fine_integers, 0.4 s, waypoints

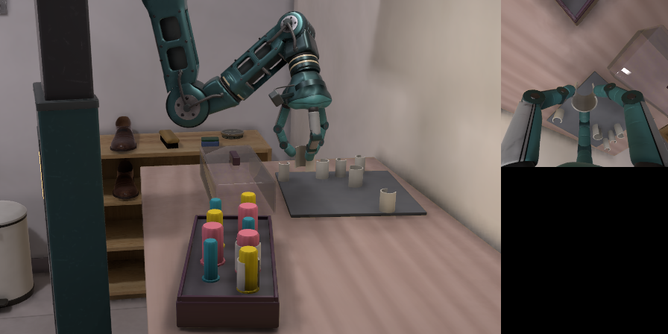R 333 -162 936, 1 0 -100, 6 100 0, 35, tips 0 -26 152, 22 13 152, -23 13 152. Base. Camera -190 -1309 1279, 32 90 -29, 94 -33 1
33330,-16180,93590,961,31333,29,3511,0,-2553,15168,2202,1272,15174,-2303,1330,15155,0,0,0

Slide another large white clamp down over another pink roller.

21209,-26467,94236,8105,30281,-102,2044,0,-1676,14831,1015,586,14645,-1164,694,14712,-1,2,2
